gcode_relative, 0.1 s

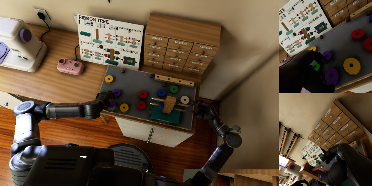R 395 -339 214, 7 100 -2, 99 -8 -7, 28, tips 15 25 125, 24 69 126, 7 68 125, -10 40 66, -21 39 59. L 386 92 86, 0 -11 -99, -100 -4 0, 58, tips 15 -10 124, 24 -83 126, 7 -83 125, -10 -40 66, -21 -39 60. Base. Camera 77 -132 1059, 38 7 -92, 18 -98 0

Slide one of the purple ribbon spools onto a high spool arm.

T2 G91 G1 X0.0 Y0.4 Z0.3
